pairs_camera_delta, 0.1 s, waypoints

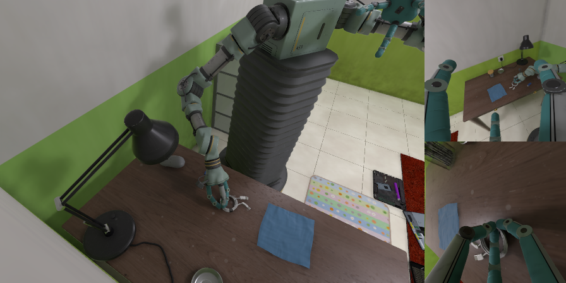R 39 241 816, 22 97 12, -32 -4 95, 4, tips 0 -7 147, 11 4 148, -11 5 148. L 491 -324 597, -66 69 -30, -75 -63 20, 142, tips 0 82 147, 71 -41 147, -71 -41 147. Camera 773, 5 -69 -72

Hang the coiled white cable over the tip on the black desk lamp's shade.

R: position x=+0 y=+1 z=+0 grip=+16 thumb thumb_x=+0 thumb_y=-12 thumb_z=-1 index index_x=+6 index_y=+6 index_z=-2 middle middle_x=-5 middle_y=+5 middle_z=-2 | L: position x=+0 y=+0 z=+0 rotation rx=-0.1 ry=+0.0 rz=+0.0
